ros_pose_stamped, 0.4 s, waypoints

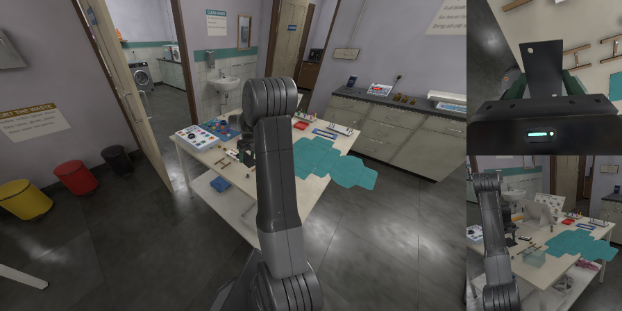R 497 359 139, 0 1 -100, 93 -38 0, 67. Base. Head 34 38. Camera -97 50 677, 65 44 -62, 56 -83 0
pose: {position: {x: 0.4967, y: 0.3593, z: 0.1387}, orientation: {x: -0.830, y: -0.558, z: -0.003, w: 0.004}}
gripper: {position: 0.0670}
base: {forward: 0.0000, left: 0.0000, turn_left: 0.000}
head: {pan: 0.592, tilt: 0.663}

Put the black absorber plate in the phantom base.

pose: {position: {x: 0.4867, y: 0.2091, z: 0.1774}, orientation: {x: -0.877, y: -0.480, z: 0.000, w: -0.001}}
gripper: {position: 0.0573}
base: {forward: 0.0000, left: 0.0001, turn_left: 0.000}
